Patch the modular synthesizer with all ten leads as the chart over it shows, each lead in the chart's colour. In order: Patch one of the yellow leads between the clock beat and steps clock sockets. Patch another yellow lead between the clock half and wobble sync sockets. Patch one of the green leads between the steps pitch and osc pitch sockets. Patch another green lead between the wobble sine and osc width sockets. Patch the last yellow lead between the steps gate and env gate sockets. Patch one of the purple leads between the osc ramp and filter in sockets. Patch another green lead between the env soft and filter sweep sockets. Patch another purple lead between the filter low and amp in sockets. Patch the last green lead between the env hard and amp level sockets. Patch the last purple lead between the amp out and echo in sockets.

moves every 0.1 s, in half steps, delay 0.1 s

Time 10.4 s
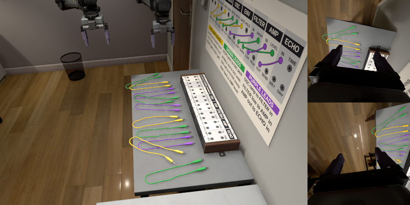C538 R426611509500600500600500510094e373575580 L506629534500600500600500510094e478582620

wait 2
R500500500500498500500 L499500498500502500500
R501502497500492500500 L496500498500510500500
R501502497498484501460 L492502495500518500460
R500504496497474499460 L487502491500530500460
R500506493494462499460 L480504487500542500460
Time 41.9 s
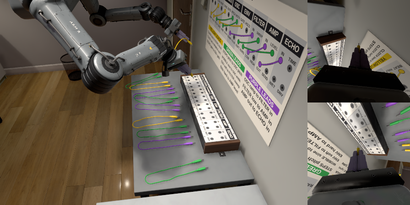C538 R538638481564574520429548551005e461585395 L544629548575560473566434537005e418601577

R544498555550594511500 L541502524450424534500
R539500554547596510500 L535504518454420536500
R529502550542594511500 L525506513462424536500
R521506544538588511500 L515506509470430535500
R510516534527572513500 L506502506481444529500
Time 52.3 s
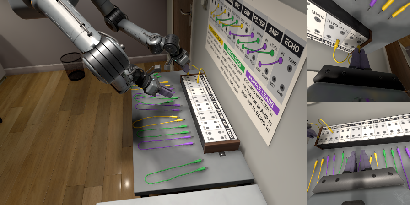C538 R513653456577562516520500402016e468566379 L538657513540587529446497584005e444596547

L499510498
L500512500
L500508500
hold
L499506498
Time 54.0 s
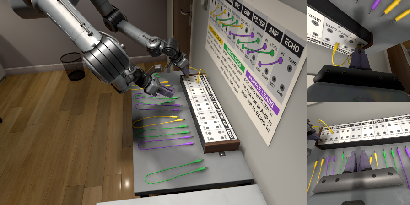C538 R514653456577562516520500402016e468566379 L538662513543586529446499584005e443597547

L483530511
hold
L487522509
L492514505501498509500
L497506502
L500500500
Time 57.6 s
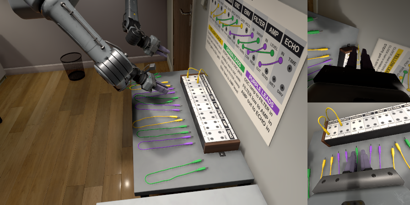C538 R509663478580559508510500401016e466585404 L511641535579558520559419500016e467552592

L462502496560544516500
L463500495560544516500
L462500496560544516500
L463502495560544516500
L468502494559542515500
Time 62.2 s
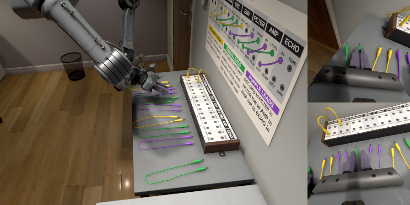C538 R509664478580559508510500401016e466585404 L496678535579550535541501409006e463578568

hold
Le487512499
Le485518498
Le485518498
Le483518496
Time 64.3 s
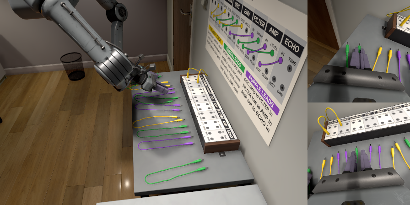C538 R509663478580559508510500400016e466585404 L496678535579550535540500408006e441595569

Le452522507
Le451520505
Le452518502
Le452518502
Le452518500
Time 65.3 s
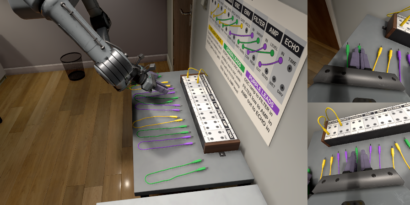C538 R509664478580559508510500401016e466585404 L496677535579550535540500408006e418604569

L502454496500502500500e486498516
L503452486500506500500e483498514
L509454477500510500500e485500510
L517468463499516498500e497500507
L524486452499522498500
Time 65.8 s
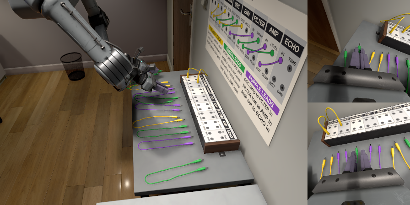C538 R509664478580559508510500401016e465585404 L497666532580550531536500407006e415603572

L525498446500526500500
L522502446500526500500
L519510455500522500500
L515520467500516500500
L509528480500510500500
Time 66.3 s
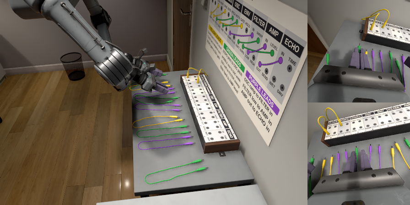C538 R509663478580559508510500400016e466585404 L504666518586550512514500401006e419602573

L504534491
L502526496
L499516498
hold
L500502500
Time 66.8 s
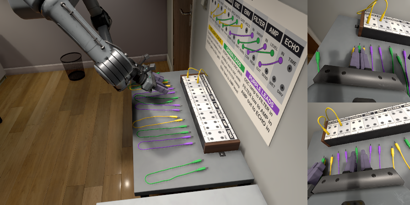C538 R509663478580559508510500400016e466585404 L505672516586550510511500401006e419603570

hold
hold
L500502500
L502506499
L503512498
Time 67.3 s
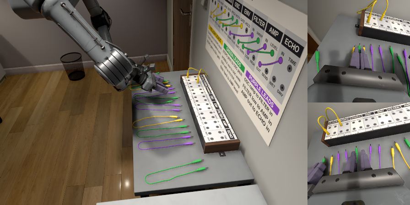C538 R509663478580559508510500400016e466585404 L505672516586550510511500401006e419603570

L503518498
L502520499
L501518502
L500510504
L500504507
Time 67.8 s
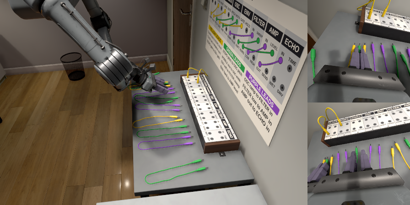C538 R509663478580559508510500400016e466585404 L505677515586550510511500401006e419604567

L498502511
L497502514500500500530
L499500510
L500500504
hold
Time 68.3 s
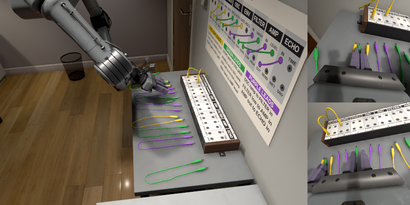C538 R509663478580559508510500401016e466585404 L505678518586550510511500401006e418603569

hold
hold
hold
hold
hold
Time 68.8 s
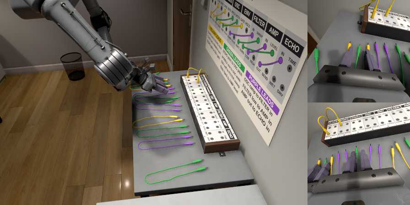C538 R509663478580559508510500400016e466585404 L505678518586550510511500401036e418603569

hold
R500494500 L500494500
R500488500 L500486500
R500480500 L500480500
R500474500499500498500 L499474503500500500480
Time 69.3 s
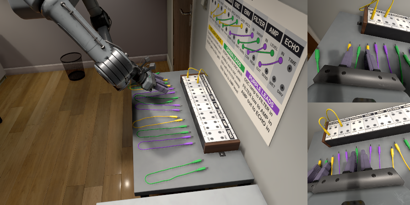C538 R509662478580559508510500400016e467583403 L505676518586550510511500401036e418603571

R500474500501500497500 L500468514
R500478500500500496500 L498462527
R498486501500500496500 L498454542
R499494503501500494500 L496450553499500503500
R500498500501498494500 L496448562499500506500
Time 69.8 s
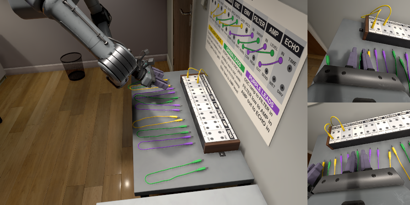C538 R509656478582557508510500401016e469582405 L505666523586550510511500401016e418600579

R500500504501498494500e494508509 L499452562499500506500e498462572
R497500525500500496500e486520526 L500468559499498506500e499462562
R493500552500500496500 L498486560500498507500
R489506590501500494500 L499498558500498507500
R489512616 L500504548500500507500
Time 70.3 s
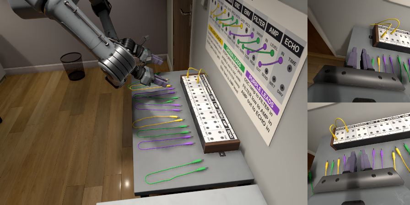C538 R508656484584553509511500401016e467585411 L504656540583555510512500401016e416590598

R487524617501500497500 L499514532499500506500
R489536597 L499522517
R491544553 L499526503
R496546517 L500526500
R500542500 L501520497
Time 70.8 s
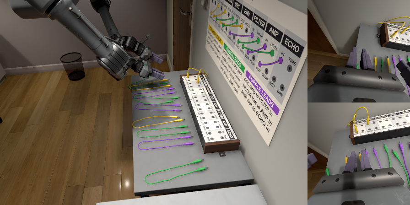C538 R505665511586551509511500401016e456594436 L504661548581558510512500401016e415587602

R502534499 L499512498
R500522500
R499510498
R499504498
R500502500
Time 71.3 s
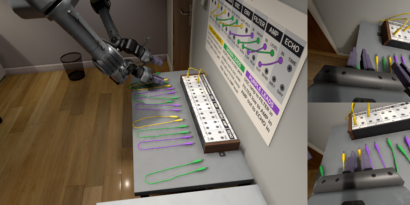C538 R505671510586551510511500401016e453596437 L504663548581558510512500401016e415588601

hold
hold
R503500501
R506504501
R510510501500502500500
R513516501500504500500
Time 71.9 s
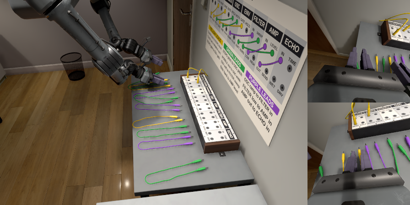C538 R506672510586551510511500401016e453596437 L504663548581558510512500401016e415588601

R511520502
R506524501500502500500
R503518501
R500512500
hold
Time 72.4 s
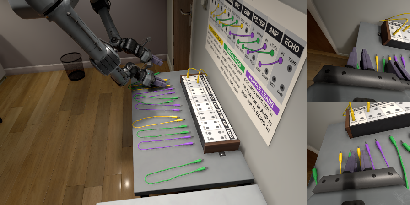C538 R508677511586551508509500400016e450597441 L504663548580559510512500401016e415588601

hold
R500502500500500500484
hold
hold
hold
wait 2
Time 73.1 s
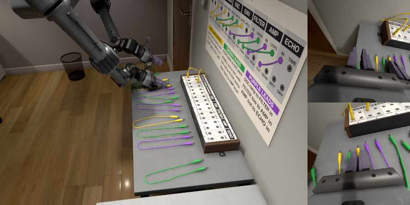C538 R508678511586551507508500400005e449597441 L504663548581558510512500401016e415588601

hold
hold
R500492500
R500480500
R500460493499500503500
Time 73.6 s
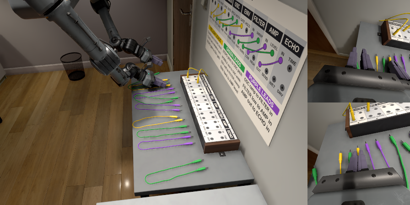C538 R508676511586551508509500400005e450597441 L504663548581559510512500401016e415588601

R499446484499500506500
R498442463499498513500
R496446446497496521500
R496462434497496525500
R495478432498496527500
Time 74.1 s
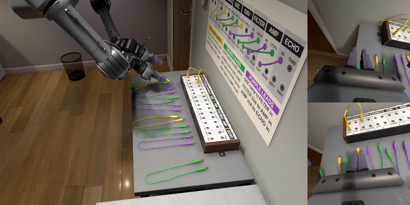C538 R507662501578562508511500401005e460592424 L504663548581558510512500401016e415588601

R491492434497496525500 L498500494500498500500
R493500440496496524500 L499500484502494499500
R496504457497498518500 L498500463502486496500
R498502475499498510500 L497502447501480494500
L498504437502476492500
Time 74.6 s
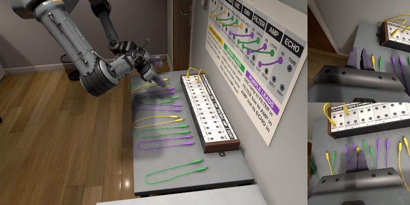C538 R506661486563577509514500401005e453592398 L503663541581556518521500402016e416595591

R501500497 L499508435502474492500
L498516433503474493500
L497524440503476493500
L496528457503484493500
L496526479502490496500
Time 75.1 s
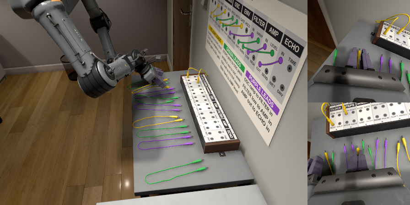C538 R506661485563577509514500401005e452592398 L503668524579550536541500409016e419605560

L498520494
L502512499
hold
L500502500
hold
hold
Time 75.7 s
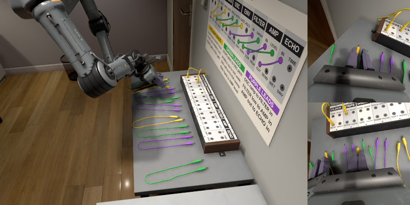C538 R506661486563577509514500401005e452592398 L503672523578550538543500410016e418605556

hold
L504500502
L505502504500502500500
L508510509500504500500
L509516511
L508520509500502500500
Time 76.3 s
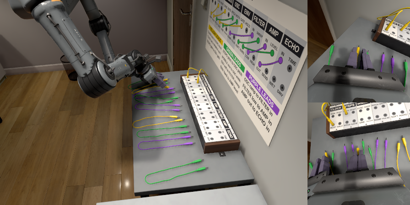C538 R506661486563577509514500401005e452592398 L504674525579550536542500409016e419605558

R500500500 L508522505
L504518502500502500500
L501512502
L500506500
hold
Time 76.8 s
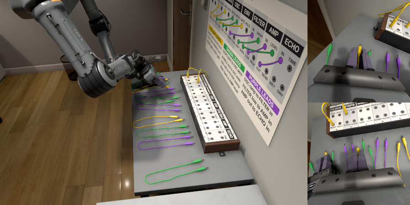C538 R506661486563577509514500401005e452592398 L505678526579549535541500409016e419605557

hold
L499500498500500500485
hold
hold
hold
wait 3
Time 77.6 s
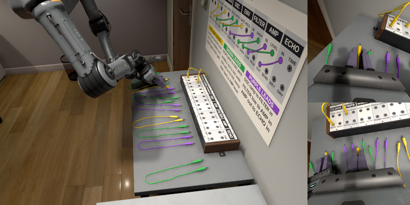C538 R506661486563577509514500401005e452592398 L505678526579549535541500409010e419605557

hold
hold
hold
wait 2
R500496500 L500498500
R500488500 L501492502
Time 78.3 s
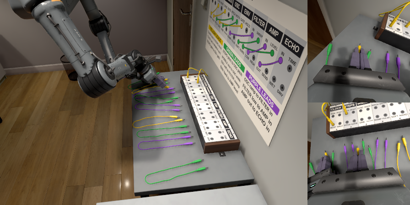C538 R506661486563577509514500401005e452592398 L505678526579549535541500409005e419605557

R501474497 L501480502
R501460494501498497500 L500466504498500501500
R504450488501496494500 L499452510499502503500e507492545
R506444487505496492500 L501438516498504501500
R508444483511496491500 L502430522494506502500
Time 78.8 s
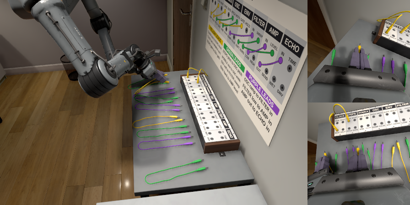C538 R506649483566574512517501401005e456587392 L505666528579551533539500408005e420604566

R511444481519496488500 L502426525488508503500
R515450479529500489500 L506424527479506501500
R522458479536504494500 L511426529470500498500
R527474478545508500500 L517426530462494496500
R528488480549512507500 L522426531454490494500
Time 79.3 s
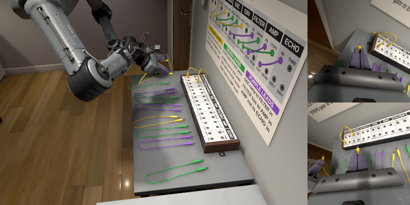C538 R512637478571563531515529406005e451580377 L507646535580557519538478410005e418596589

R531496485551516513500 L528428532450482492500
R533498488551520520500 L533434533448476493500
R536500489548524527500 L538450533445472492500
R539500494547528529500 L539464535445468492500
R539500499547534529500 L541480531444464493500
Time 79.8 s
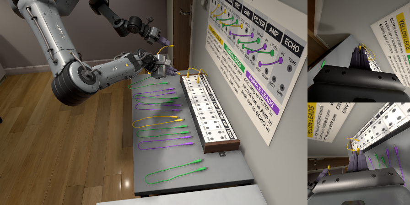C538 R521636475567559545487569429005e446578372 L517630545581558509552436443005e412588602

R539500501545538530500 L541492524445462495500
R537502502544538531500 L542498518445460495500
R537500502544540531500 L545500514445460495500
R540498503545540530500 L543500508445460492500
R538500504545542530500 L542500506446460494500
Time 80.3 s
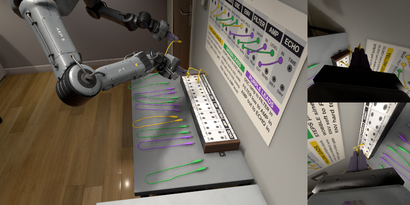C538 R532636475567559546446580476005e446583377 L529629550581558509558419505005e409595593

R537500502545546530500 L544500505445460495500
R540500503547550529500 L545500504446462494500
R541500505546556528500 L543500504446462494500
R539500506546564528500 L544500505445460495500
R539500509546574528500 L544500505446460497500
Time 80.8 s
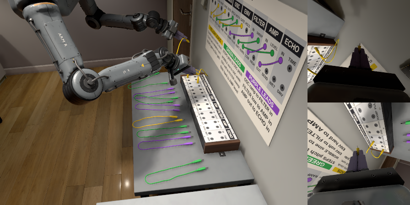C538 R543636477572559537431558543005e443593390 L541629551581559509540435565005e411603574

R537502510546582528500 L541500505447460498500
R532502513546590528500e507532607 L538500504447458506500
R526504514544594529500e525518614 L535502504447458510500
R521504515542596528500e542502618 L530502502450458515500
R514506517536592527500e554486615 L524504504455460519500
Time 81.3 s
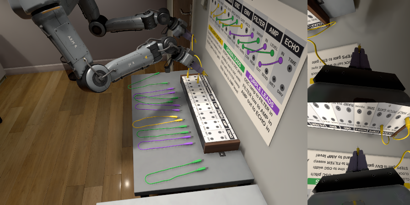C538 R551638480570571501487511598005e447600419 L551630552573568508508480598005e422605553

R507512519531582526500e554474603 L517504501463464524500
R503520519524570523500 L510504501471470525500
R498528515517552520500 L504502500481478522500
R496536512511538517500 L501504502487484520500
R497544507506524513500 L499504498492492517500
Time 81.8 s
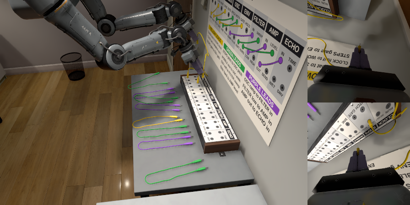C538 R552644484550585482542494591005e456594440 L554631552557582506485503599005e433601546

R499544506504512507500 L500500500498498511500
R498542504502504503500 L498500501500500507500
R497538502
R500528500500500500500
R500518500
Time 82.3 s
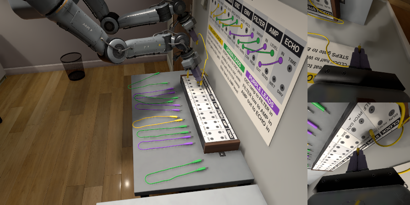C538 R551655485544588480550495586005e456592449 L554631552550587505482504598005e438599547

R500508500 L500500500
R500504500
hold
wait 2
R502500499
R502502499
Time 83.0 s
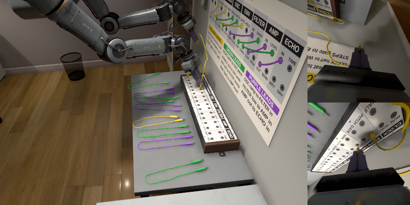C538 R551657485544588480550495586005e456592450 L554631552550587505482504598005e438599547

R502504499500498500500
R503508501
R502510499
R500508500
R500506500
